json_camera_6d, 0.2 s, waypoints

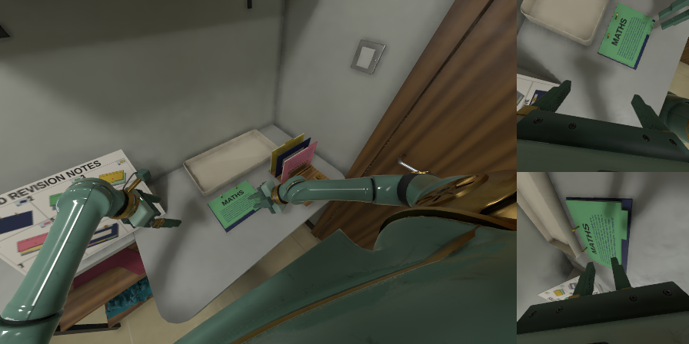R -17 116 679, -68 28 68, 50 85 15, 30. L -292 123 544, 27 32 91, 75 52 -41, 110. Base. Head -31 50. Camera 682, 0 -64 -77
{"right": {"position": [-0.017, 0.116, 0.679], "rotation": [0.537, -0.444, 0.717, 0.504, 0.851, 0.149], "gripper": 0.030}, "left": {"position": [-0.292, 0.123, 0.544], "rotation": [0.603, -0.792, 0.095, 0.749, 0.522, -0.408], "gripper": 0.110}, "base": [0.000, 0.000, 0.000], "head": [-0.537, 0.872]}

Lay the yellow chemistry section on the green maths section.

{"right": {"position": [0.016, 0.029, 0.670], "rotation": [0.131, -0.876, 0.464, 0.857, 0.336, 0.391], "gripper": 0.030}, "left": {"position": [-0.292, 0.123, 0.544], "rotation": [0.604, -0.792, 0.095, 0.749, 0.522, -0.408], "gripper": 0.110}, "base": [0.000, 0.000, 0.000], "head": [-0.540, 0.870]}
